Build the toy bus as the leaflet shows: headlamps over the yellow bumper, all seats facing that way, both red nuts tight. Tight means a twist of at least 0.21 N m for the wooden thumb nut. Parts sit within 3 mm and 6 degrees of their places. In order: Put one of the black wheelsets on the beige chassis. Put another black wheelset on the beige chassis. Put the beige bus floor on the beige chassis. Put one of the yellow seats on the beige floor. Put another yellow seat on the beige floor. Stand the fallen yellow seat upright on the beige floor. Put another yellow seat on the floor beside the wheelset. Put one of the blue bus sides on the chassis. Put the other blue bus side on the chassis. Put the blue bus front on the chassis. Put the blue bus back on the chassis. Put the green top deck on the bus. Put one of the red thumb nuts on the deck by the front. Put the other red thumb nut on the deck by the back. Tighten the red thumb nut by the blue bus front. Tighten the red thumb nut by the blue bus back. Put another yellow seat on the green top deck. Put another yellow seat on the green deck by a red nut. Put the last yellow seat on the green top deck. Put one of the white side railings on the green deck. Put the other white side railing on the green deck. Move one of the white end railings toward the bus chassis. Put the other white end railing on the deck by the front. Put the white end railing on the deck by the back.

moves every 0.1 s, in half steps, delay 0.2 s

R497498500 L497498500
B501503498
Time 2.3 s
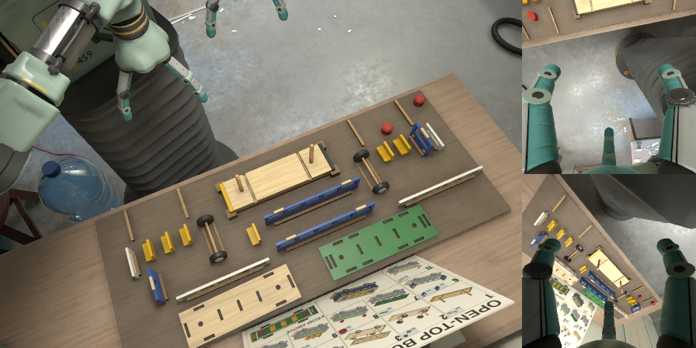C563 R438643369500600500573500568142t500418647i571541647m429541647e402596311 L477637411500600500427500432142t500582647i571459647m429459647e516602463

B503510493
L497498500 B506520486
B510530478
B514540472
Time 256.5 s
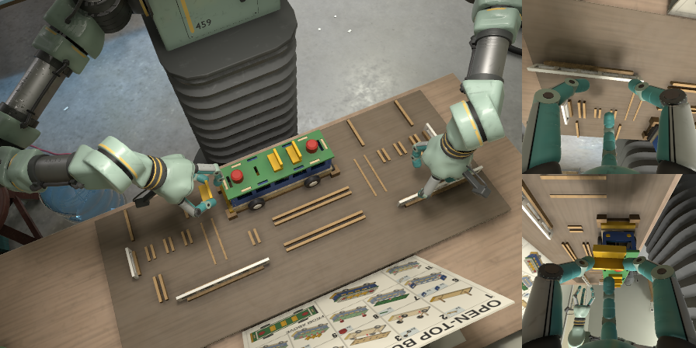C563 R457685338549585520506474596036t500468646i525517646m486508642e360648338 L574703345498600504447502415065t500540647i535480647m465480646e587624410

R604490568498500503500
R580518553t500510497i493487496m498501501
R552540537499502502500
R527544521i492487496
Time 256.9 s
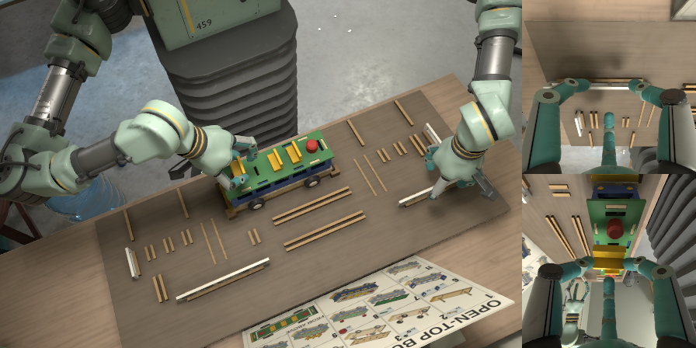C563 R475680349546587519507475597036t500468646i525516646m486508642e381647328 L580704344500600500439500421065t500540647i535480647m465480646e588624411

R510536510m501500500
R502522504500500500500
hold
hold
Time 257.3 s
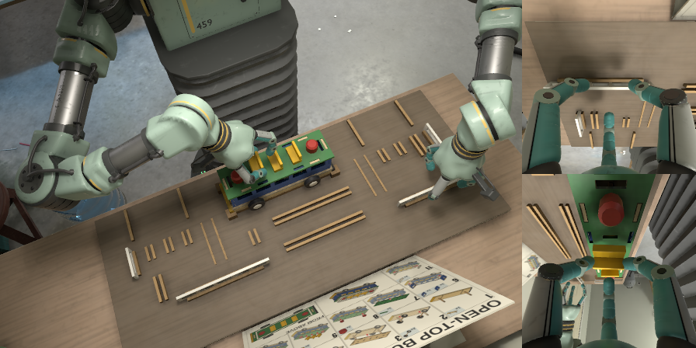C563 R482686353546587518508476597037t500468646i525516646m485509643e389652327 L580704344500600500439500421065t500540647i535480647m465480646e588625412

hold
Rt500509497i493487496m499500500
hold
hold
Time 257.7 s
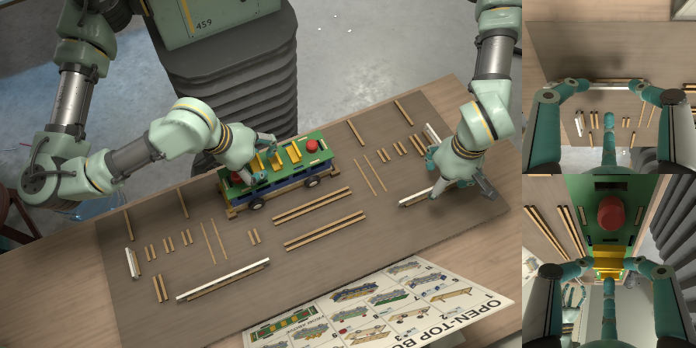C563 R483688353546587519508475597037t500468646i525516646m486509642e389653327 L580704344500600500439500421065t500540647i535480647m465480646e588625412

Rt500511497
R496498502t500512496i491486495m501499499 L496496502
R494498501 L494496501
hold
Ri490486495
hold
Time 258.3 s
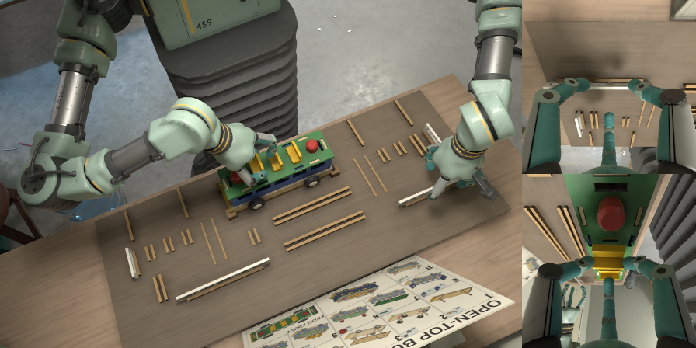C563 R482688353546587519508475597037t500468646i526516646m485508642e389653327 L579704344500600500439500421065t500540647i535480647m465480646e588624412

hold
R496500502502500491500 Lt500496500i497501500m503501501
R493504502505498484500 Lt500487500i489506500m510505501
R490508503506498482500 Lt500487500m510506500
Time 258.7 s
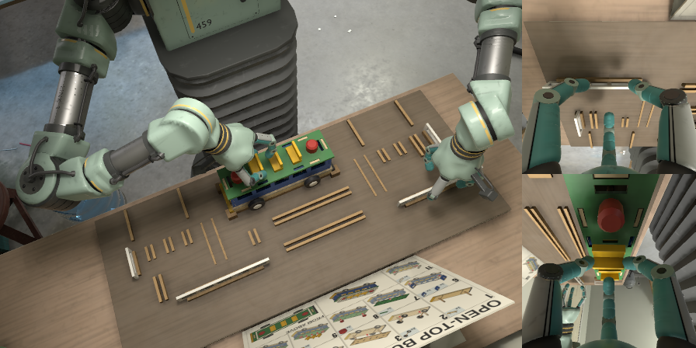C563 R482688353546587519508475597037t500468646i526516647m486508642e389653327 L579704344500600500439500421065t500540647i535480647m465480646e588624411

R490508503506498482500 Lt500487500i489506500m511507500
R495508504504498488500 Lt500494500i490505500
R498506503 Lt500494500i495503500m505503500
R500506503 Lt500498499
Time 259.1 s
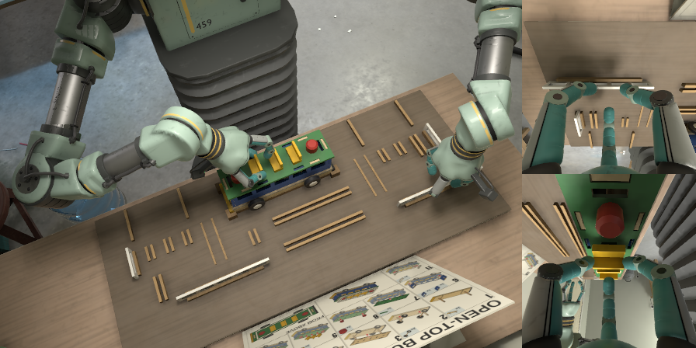C563 R481689354553582522504472596037t500468646i526516647m486508642e383657330 L579704344500600500439500421038t500525647i524486647m476486647e588624411

R499506502 Lt500494498i496503498m506503498
R499510502 Lt500499500i498501500m503501500
R499510502 Lt500497499i495503498m505503498
Lt500501501i500500501m500500501
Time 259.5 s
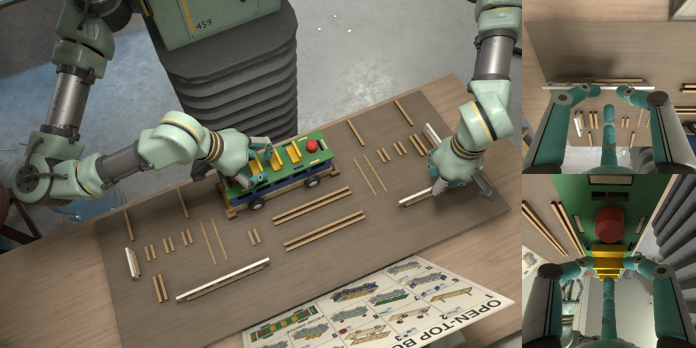C563 R481690354555581522503471596036t500468646i526516646m486508642e381659331 L579704344500600500439500421025t500520646i518490646m482490646e588624411

R496508502
Lm498499501
Lt500501500
R496502502
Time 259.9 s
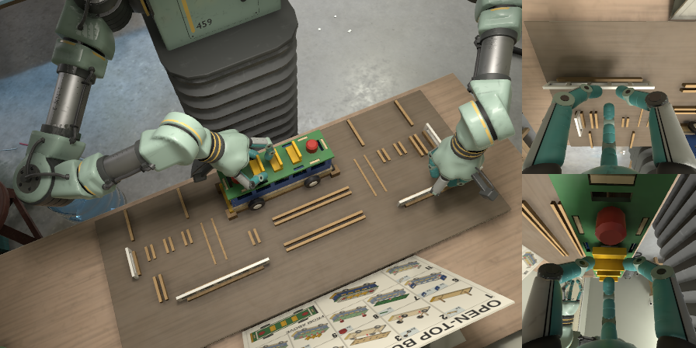C563 R482691354555581522503472596036t500469646i524517646m486508642e382659332 L579704344500600500439500421025t500520647i518490647m482490647e588624411

Ri492483494
R496500502
R496494502501500496500
R494488501503500490500
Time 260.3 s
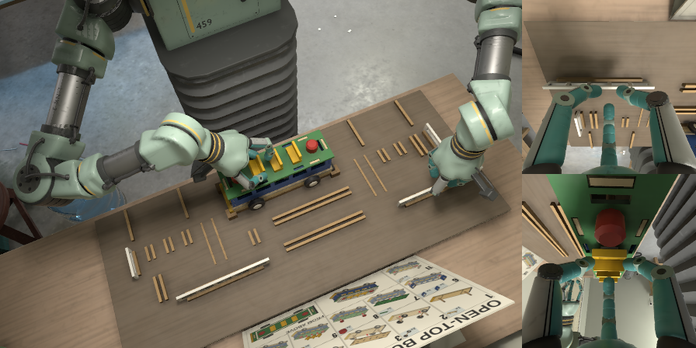C563 R482691354555581522503472596036t500469646i524517646m486508642e381659332 L579704344500600500439500421026t500521647i518490647m482489647e588624411

R493490500507498480500
R493492500511498473500
R494496501508498476500
R494500501
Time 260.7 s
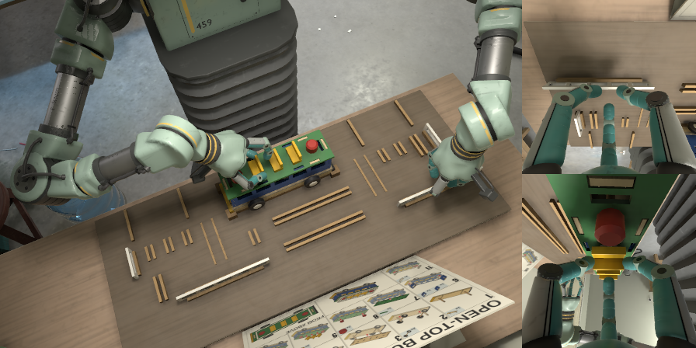C563 R481690354559577524501470595037t500468646i526516646m486508642e379660333 L579704344500600500439500421026t500521647i518490647m482489647e588624411

R497502500
R500506500
R500510500
R499512502
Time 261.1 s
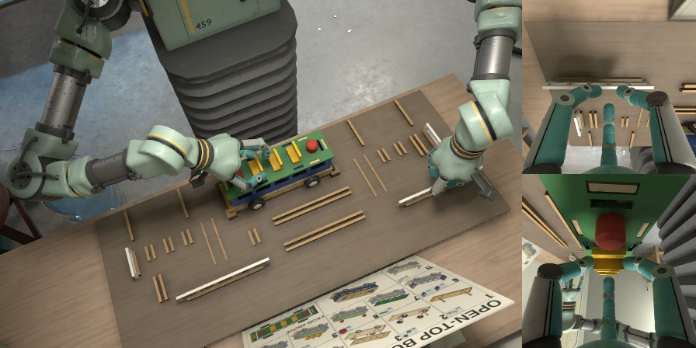C563 R481690353565571527498467594036t500468646i526516646m486508642e374664337 L579704344500600500439500421026t500521647i518490647m482489647e588624411

hold
R496508502
hold
hold
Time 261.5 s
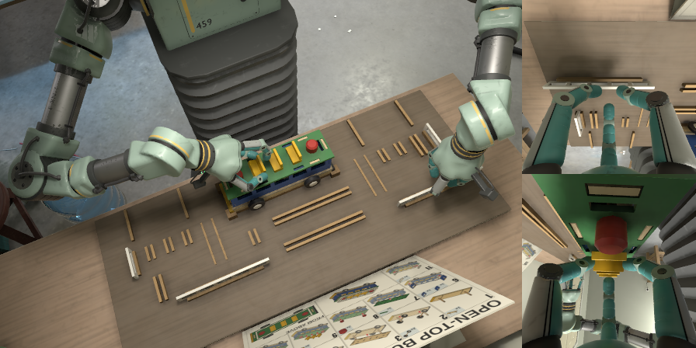C563 R481691354566571527497467594036t500468646i524517646m486508642e374665337 L579704344500600500439500421026t500521647i518490647m482489647e588624411

R496498502
R496492502
R497486500
R497482500
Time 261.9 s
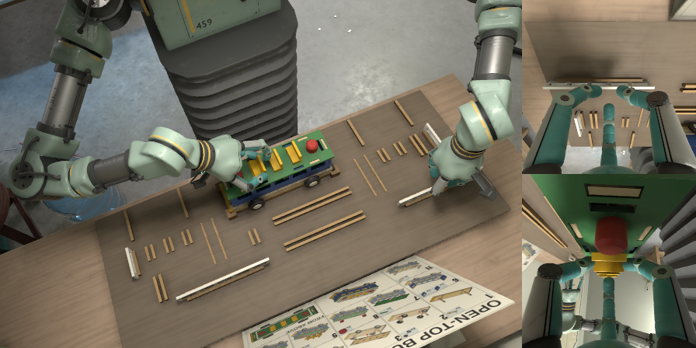C563 R481691354566571527497467594036t500468646i524517646m486508642e374665337 L579704344500600500439500421026t500521647i518490647m482489647e588625411

R497484500
R498488503
hold
hold
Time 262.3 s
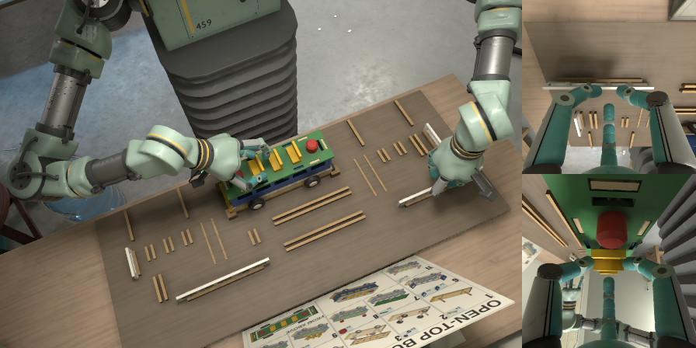C563 R481689353565571527498467594037t500468646i526516646m486508642e374664336 L579704344500600500439500421026t500521647i518490647m482489647e588624411

hold
R497498500504502491500
R494500501510502480500
R493502500512504474500
R493502500511504473500
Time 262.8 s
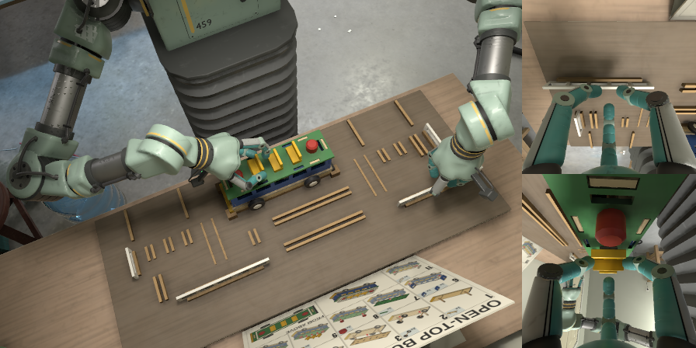C563 R481689353566570527497467594037t500468646i526516646m486508642e374664337 L579704344500600500439500421026t500521647i518490647m482489647e588624411

R493502500508504476500i491485495
R494502501506502482500
R497502500
R499502502502500494500
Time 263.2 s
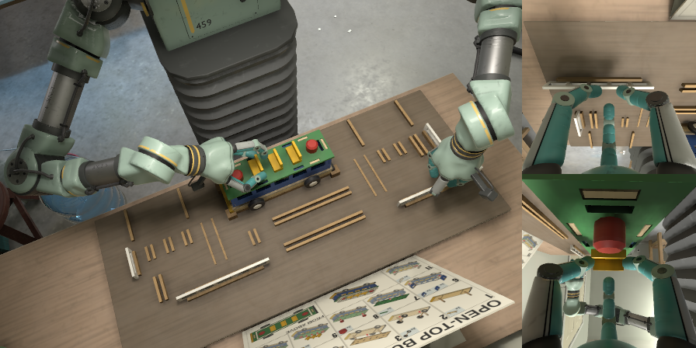C563 R480689353575559529494461592037t500468646i526516646m486508642e367668342 L579704344500600500439500421026t500521647i518490647m482489647e588624411

R500504503
R500506503
R499508502
R498510503
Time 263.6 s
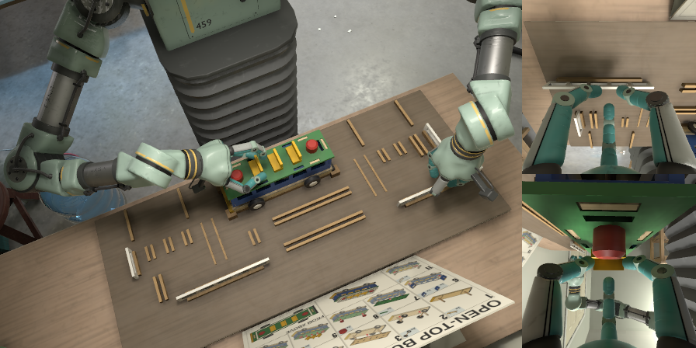C563 R480690353578555530493460591037t500468646i526515646m486508642e365670344 L579704344500600500439500421026t500521647i518490647m482489647e588624411

R499510502
hold
hold
hold
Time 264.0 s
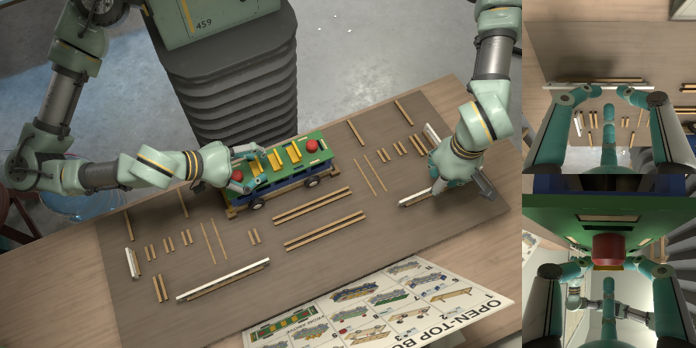C563 R480691353578555530493460591037t500468646i526516646m486508642e365671345 L579704344500600500439500421026t500521647i518490647m482489647e588624411

R498492503502498494500
R498484503505498486500
R497484500512496474500
R496488499514494465500
R496496499513494470500
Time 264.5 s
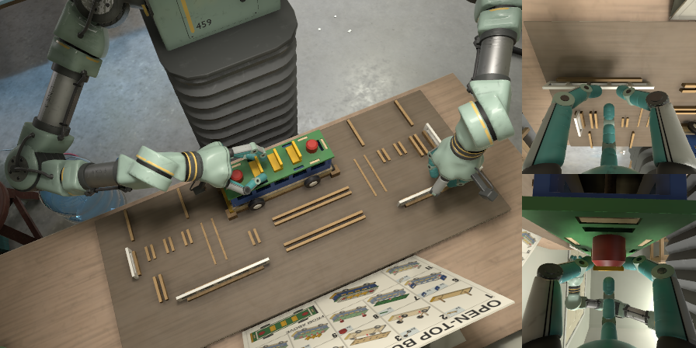C563 R480691353579553531491459591037t500468646i526516646m486508642e365671346 L579704344500600500439500421026t500521647i518490647m482489647e588625411

R497502500
R500504500
R500506503
R499510502
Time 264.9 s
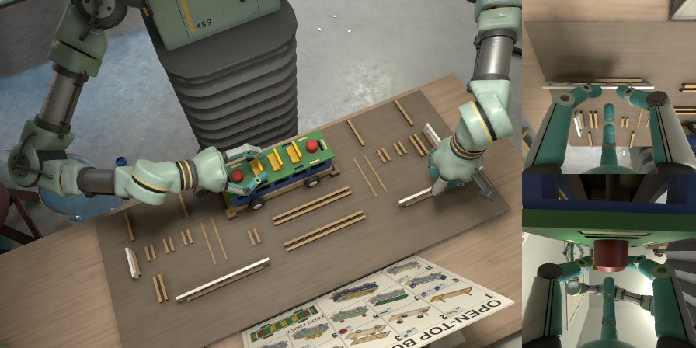C563 R480689353585538537482456588037t500468646i526515646m486508642e362676350 L579704344500600500439500421026t500521647i518490647m482489647e588624411

R499512502
hold
R499508502
hold
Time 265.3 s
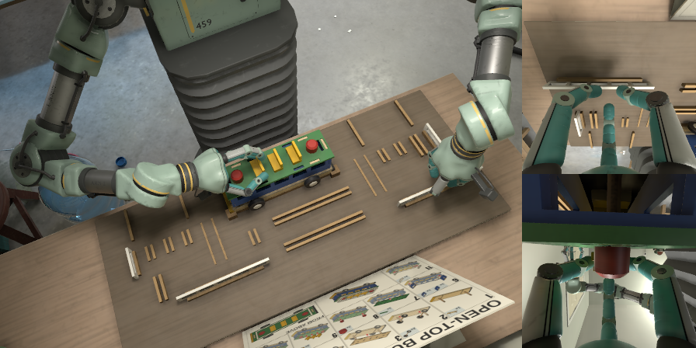C563 R480690353586536537481456588036t500468646i525516646m486508642e362677351 L579704344500600500439500421026t500521647i518490647m482489647e588624411

hold
hold
R496498502
R496492502
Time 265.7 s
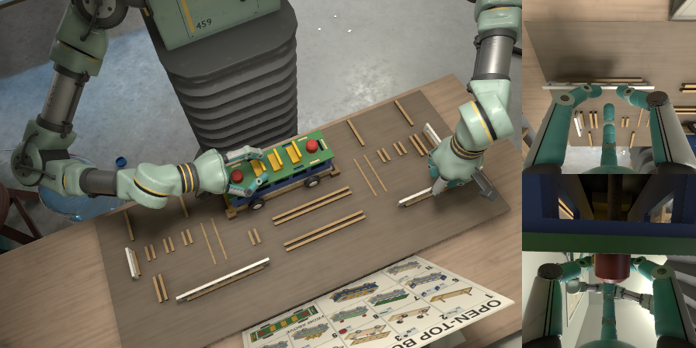C563 R480691353586536537481456588036t500469646i524517646m486508642e362677351 L579704344500600500439500421026t500521647i518490647m482489647e588625411

R496486502
R498482503
hold
hold
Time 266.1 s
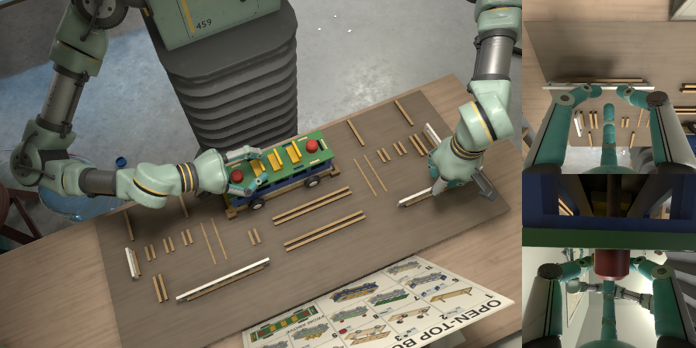C563 R480690353586536537481455588036t500468646i525516646m486508642e362677351 L579704344500600500439500421026t500521647i518490647m482489647e588625411

hold
hold
R499496502
hold
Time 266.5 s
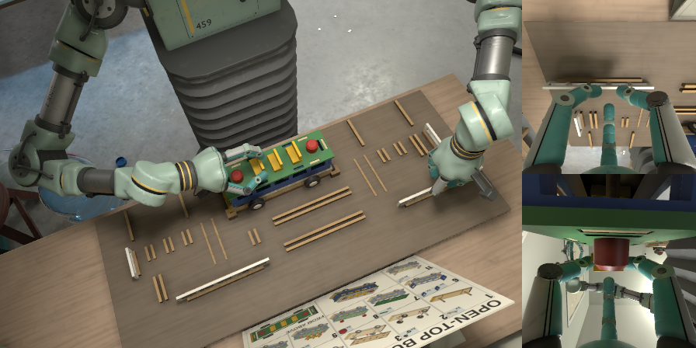C563 R480689353585537537481455588037t500468646i526516646m486508642e362676351 L579704344500600500439500421026t500521647i518490647m482489647e588624411

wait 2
R496502502502504497500
R493506500505506494500
R492508501506506495500
R494506501
R496506502501502498500
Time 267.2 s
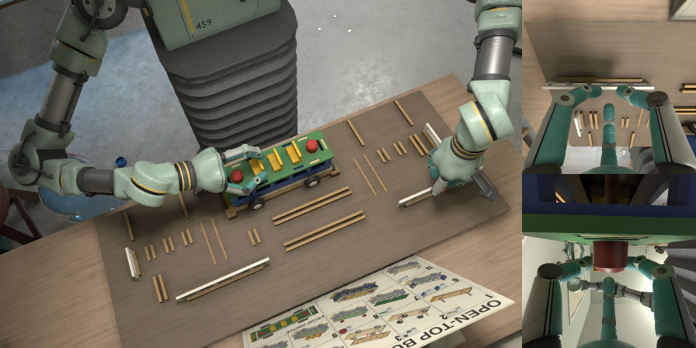C563 R479689353587535536482455587037t500468646i526516646m486508642e361676352 L579704344500600500439500421026t500521647i518490647m482489647e588624411

R499508502
R499510502
R500510503
hold
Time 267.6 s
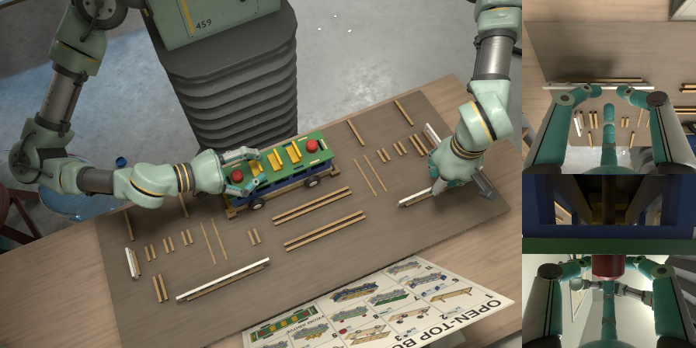C563 R479691353588533535483454587037t500468646i526516646m486508642e360677353 L579704344500600500439500421026t500521647i518490647m482489647e588624411

hold
hold
R499500502t500508498i493489496 L500514503
Rt500503499i498496499 L500530503
Rt500499500i501500500m499500500 L501548506
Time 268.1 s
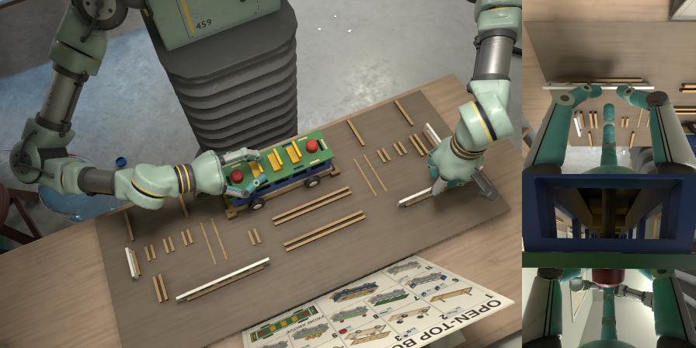C563 R479692353588533535483454587036t500468646i526516646m486508642e360678354 L579704344500600500439500421026t500521647i518490647m482489647e588624411

Rt500498500i502501500m498501500 L499554504500502500500
Rt500497500i503501500m497502500 L500546503
Rt500496500i504501500m496503501 L499536502
Rt500495500i505501500m489507503 L499520502500500500500
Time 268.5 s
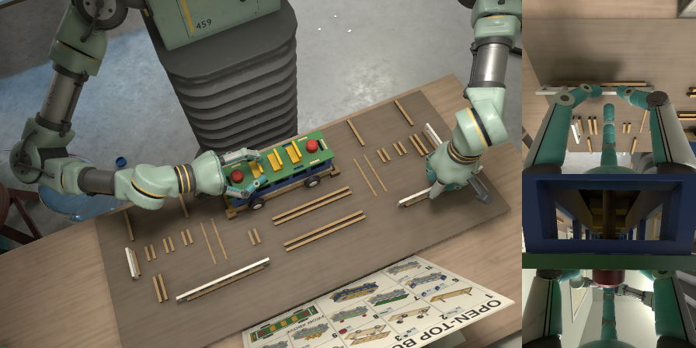C563 R479692353588533535483454587039t500466646i527518647m485508642e360678354 L579710344500600500439500421026t500521647i518490647m482489647e588628411

Rt500498500m487507504
Rt500501500i502500500m489507503
Rm493504502
Rt500501500
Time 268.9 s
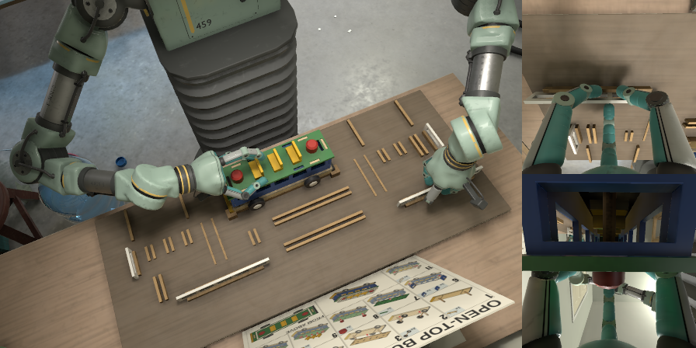C563 R479692353588533535483454587053t500462646i531519647m476514644e360678354 L579715344500600500438500421026t500521647i518490647m482489647e587631410

Rm498501501
R500494503 Lt500496500i496502500m504502500
R500480503 Lt500495500i495503500m505503500
R497462500499500502500 Lt500495500i495503500
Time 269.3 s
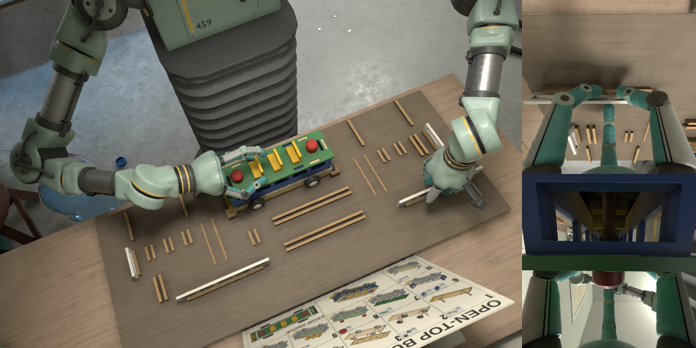C563 R479692353588533535483454587057t500463646i532519647m469518646e360678354 L579715344500600500439500421026t500521647i518490647m482489647e587631410

R492440487497496508500m499500500 Lt500495500i495503500m505503500
R486430472492492517500 Lt500495500i495503500m505503500
R479442452488488529500 Lt500495500i495503500m505503500
R474466438483484535500 Lt500495500i494503499m501501499
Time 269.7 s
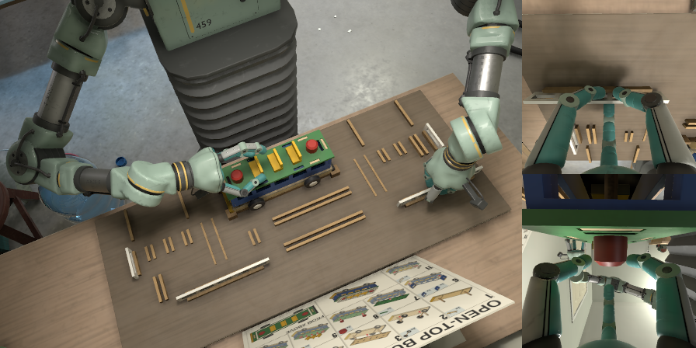C563 R478685351586536536483454587058t500463646i532519647m468518646e361674350 L579715344500600500439500421011t500514647i512493647m488493647e587631410

R469492429481482541500 Lt500495500i498500499
R468506426479480542500 Lt500494500
R467514425477480543500 Lt500494499
R468518426476480542500 Lt500496498i494504497m507504497
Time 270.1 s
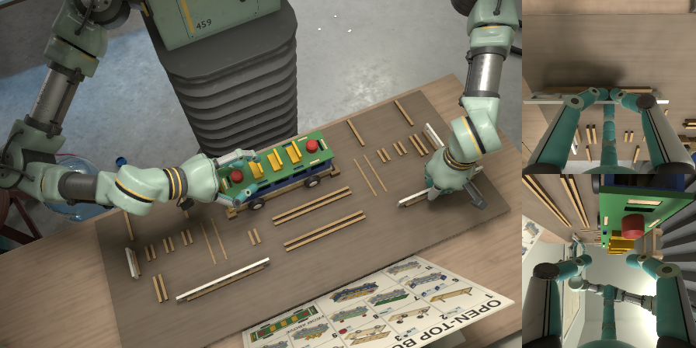C563 R474682342575553539484458589058t500463646i532519647m468518646e363665343 L579715344500600500439500421007t500510647i509495647m487493647e587631410

R468520426474480541500 Lt500492495i487508493m514508493
R468522426473480539500 Lt500487491i481511487m520512487
R468524426471480538500 Lt500486491i482510488m520512487
R468524426471480538500 L500494503
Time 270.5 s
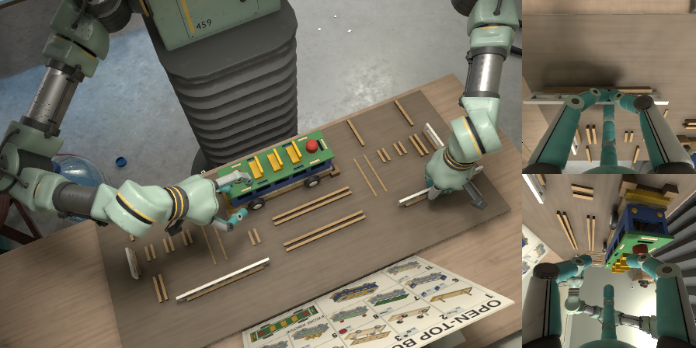C563 R469686330557573538482466592058t500463646i532519647m468518646e369655335 L579715344500600500439500421002t500507647i506497646m488493647e587631410

R468526426471480538500 L499486502
R468526426469480537500 L498474503
R468526426468480536500 L496450502
R467526427465480536500 L488430503
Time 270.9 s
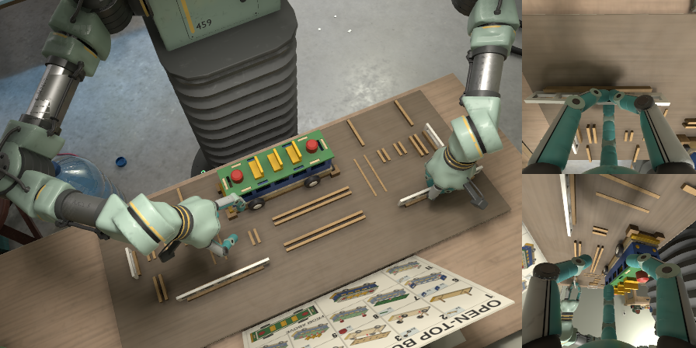C563 R463692317534589530477477595058t500463646i532519647m468518646e378644328 L579714344500600500439500421001t500507646i506497645m489493647e587630410

R469528429465480533500 L455424503
R467532430465482533500 L419428504503500500500
R471534433467482530500 L385442506
R472536441469484527500 L369452504503498500500
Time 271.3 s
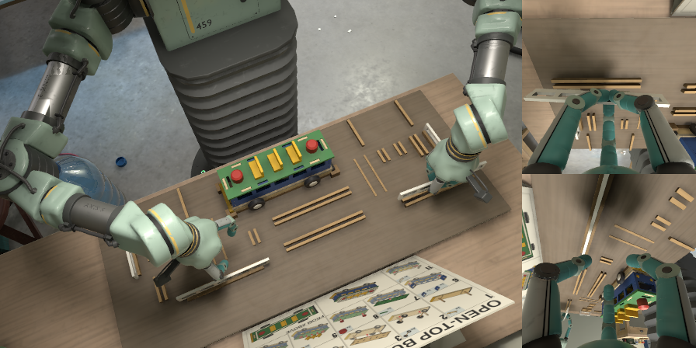C563 R458696306517597517470488595058t500463646i532519647m468518646e383639326 L576705344500600500439500421001t500507646i506497645m489493647e588626411

R479532454477488520500 L362460503503498500500
R485528471482492514500 L359464504
R491518486 L358466505
L358468505502500501500
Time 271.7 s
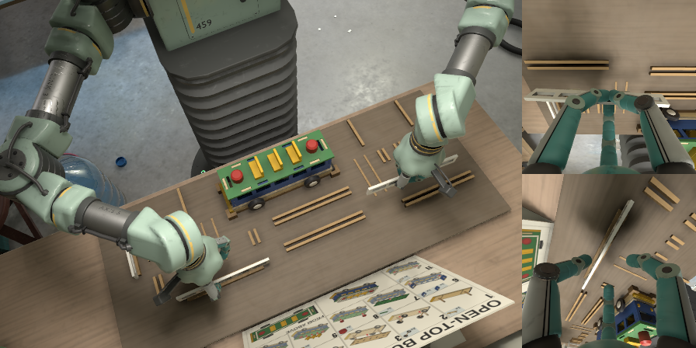C563 R453702296502600502463498593058t500463646i532519647m468518646e388636324 L554697344500600501439501421001t500507646i506497645m489493647e584620405

L358468505503500502500e445482433
L360468507
L360468507504498501500
L361468505
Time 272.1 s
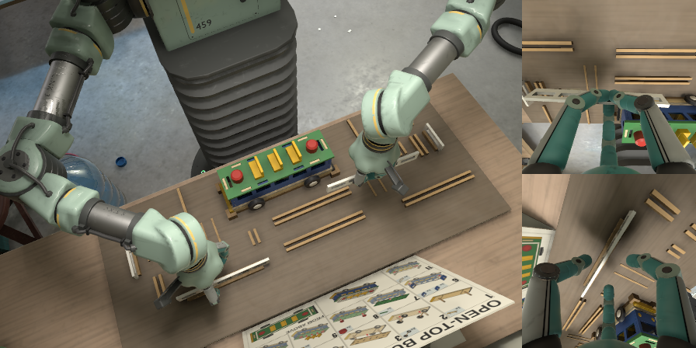C563 R453704295500600500463500593058t500463646i532519647m468518646e389636324 L535693345500600502439502421001t500507646i506497645m489493647e579618398

L358470505
L361470505
L365474506502500501500
L372478506
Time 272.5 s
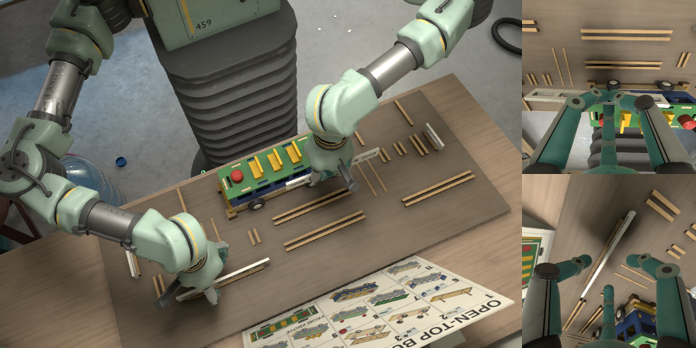C563 R453704295500600500463500593058t500463646i532519647m468518646e389636324 L513689345500600504440503420001t500507646i506497645m489493647e568615387

L388488506502498501500
L409500504
L442512504502500501500
L469516504502500501500
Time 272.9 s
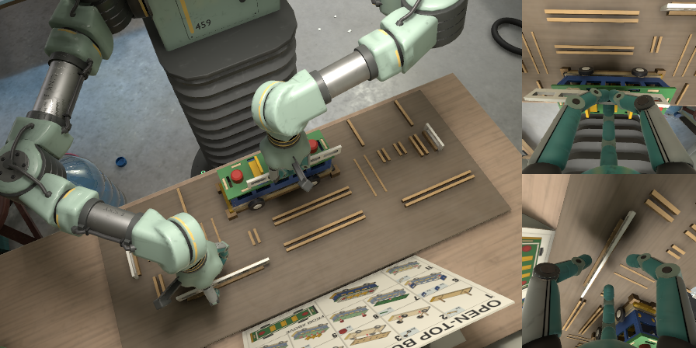C563 R453704295500600500463500593058t500463646i532519647m468518646e389636324 L493686345500600505440504420001t500507646i506497645m489493647e555614378

L489512504
hold
L500502503
hold
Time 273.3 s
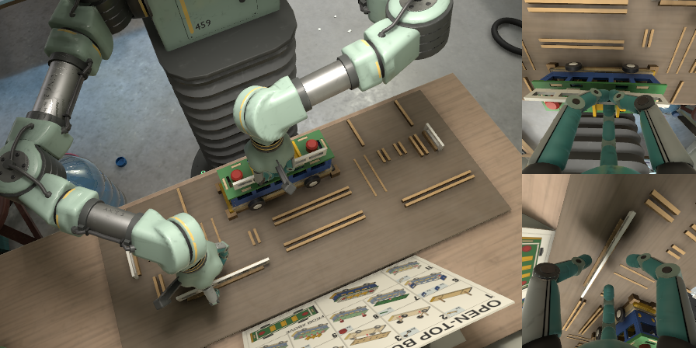C563 R453704295500600500463500593058t500463646i532519647m468518646e389637324 L487688346500600506440504420001t500507646i506497645m489493647e549616374

hold
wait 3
R503498502 L504498505
R505496504 L506498505
hold
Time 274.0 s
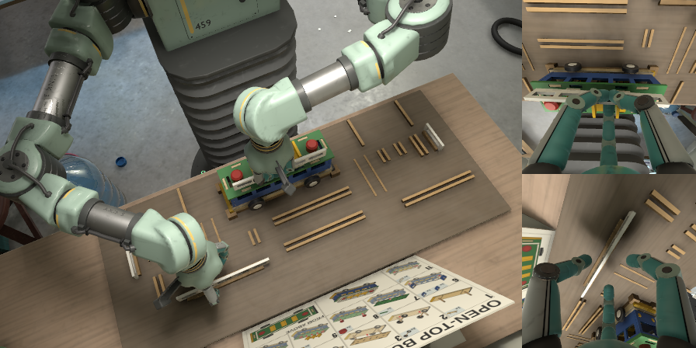C563 R453704295500600500463500593058t500463646i532519647m468518646e389636324 L487689345499600506440504420001t500507646i506497645m489493647e549616374

R504496505
hold
hold
hold
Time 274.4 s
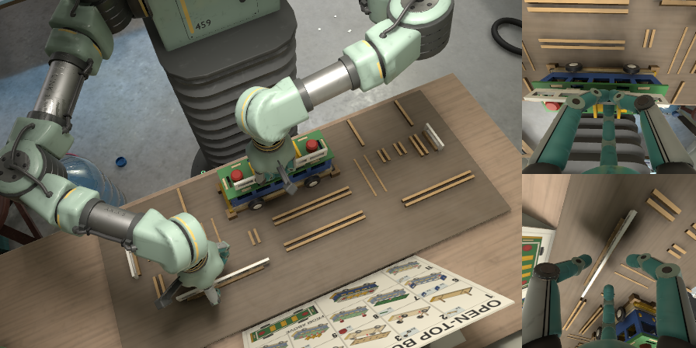C563 R453704295500600500463500593058t500463646i532519647m468518646e389636324 L488689346499600506440504420001t500507646i506497645m489493647e549616375

Rt500506500i494497500m506497500 L498506503500500497500
Rt500511500i490494500m510494500 L495514504502498494500
Rt500511500i490494500m510494500 L495518504
Rt500508500m507496500 L498514503
Rt500504499i494496498m506497498 L500510503
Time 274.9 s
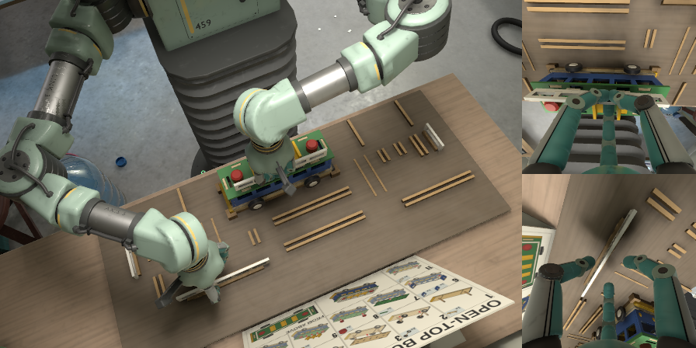C563 R453704295500600500463500593043t500471646i526515647m474515647e389637324 L487690346501600506441506420001t500507646i506497645m489493647e548617374

Rt500502500i497498500m503499500 L500508503
Rt500503500i496498499m504498499 L500508503
Rt500508497i491495496m510495496 L500508503
Rt500501500i499499500m501499500 L500506503
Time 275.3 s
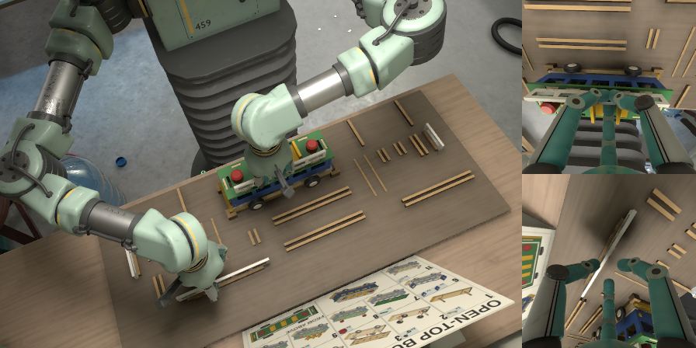C563 R453704295500600500463500593030t500477646i519511646m480511646e389637324 L487692346502600507441507419001t500507646i506497645m489493647e547618373

Rt500505498i493496497m506496497
Rt500498502i504502503m496502503 L502500504
Rt500502499i497499499m503498499
Rt500497502i504503503m496503503
